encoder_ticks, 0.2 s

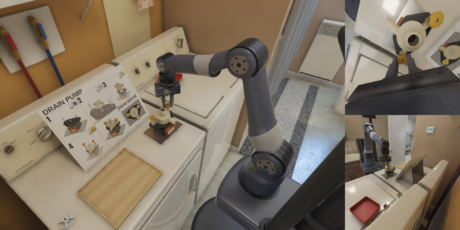R joints -2 34 72 0 73 35, 558 13 121, 1 0 -100, 55 83 0, 25. Torso joints 511. Camera 42 553 757, 49 -54 -69, -75 -67 0
2031,2440,2870,2047,2876,2446,25,511

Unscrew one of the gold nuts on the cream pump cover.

2030,2441,2870,2047,2877,2128,21,511
